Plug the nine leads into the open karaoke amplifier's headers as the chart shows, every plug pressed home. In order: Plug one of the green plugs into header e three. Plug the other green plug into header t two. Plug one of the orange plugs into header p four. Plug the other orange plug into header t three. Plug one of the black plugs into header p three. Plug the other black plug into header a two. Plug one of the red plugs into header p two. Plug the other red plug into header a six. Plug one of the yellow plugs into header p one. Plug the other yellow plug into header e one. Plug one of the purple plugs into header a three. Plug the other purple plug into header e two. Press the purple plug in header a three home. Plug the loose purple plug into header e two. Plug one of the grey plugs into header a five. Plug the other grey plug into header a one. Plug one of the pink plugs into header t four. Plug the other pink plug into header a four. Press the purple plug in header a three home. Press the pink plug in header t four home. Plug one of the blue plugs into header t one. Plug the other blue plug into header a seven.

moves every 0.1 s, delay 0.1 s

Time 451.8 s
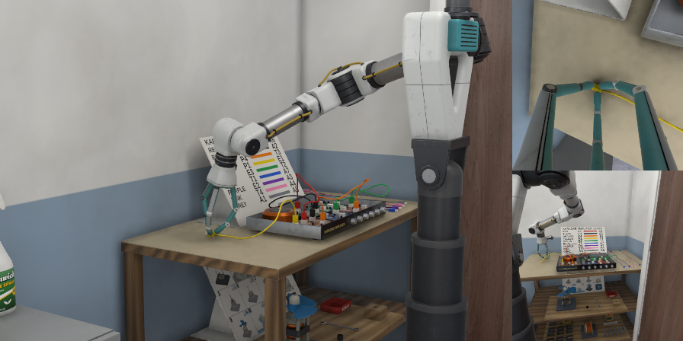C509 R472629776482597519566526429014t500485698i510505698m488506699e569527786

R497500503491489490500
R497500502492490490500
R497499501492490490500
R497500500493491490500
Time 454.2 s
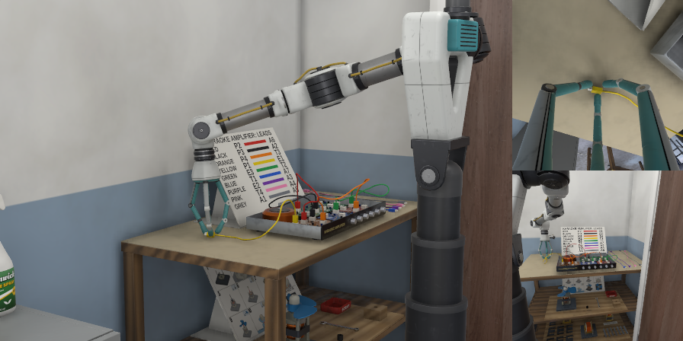C509 R471629777508599494585490448025t500481700i516509699m484509700e551527762

R504492493504513505500e517492535
R504493490505515506500
R504494490505516507500
R504495489504517507500
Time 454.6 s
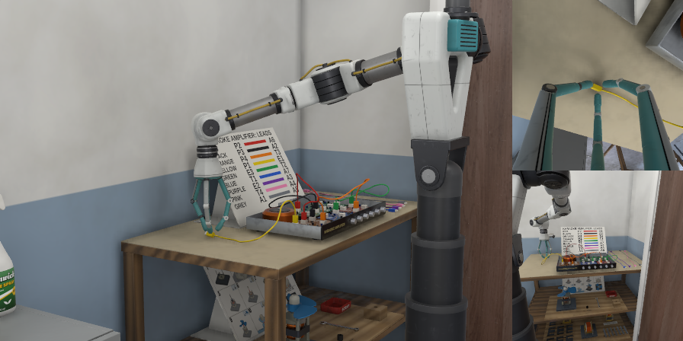C509 R471627776503600498579496439024t500482700i516509699m484509700e557524773

R503496491503514506500
R502497493
R501498496501504501500
hold
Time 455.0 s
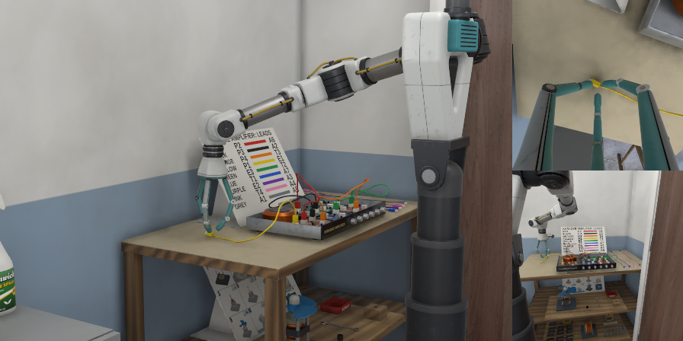C509 R472626773496600502568504427024t500482700i516509699m484509700e561523779

hold
hold
hold
hold
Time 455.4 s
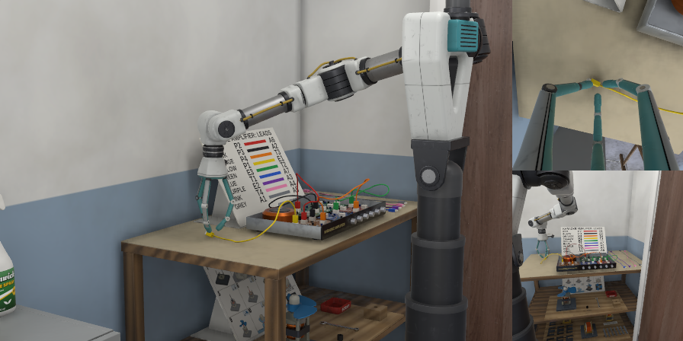C509 R472626773497600502567504426024t500482700i516509699m484509700e561523779

hold
Re502508498
Re503515497
R500500499501500499500
